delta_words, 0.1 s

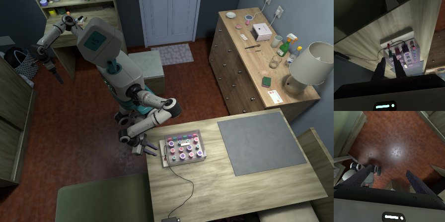R -817 1124 956, 0 100 0, -64 0 77, 128. L -83 1192 401, 61 79 -8, 14 0 99, 28. Base. Camera 1375, -1 86 50, 100 1 0

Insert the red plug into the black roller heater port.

done
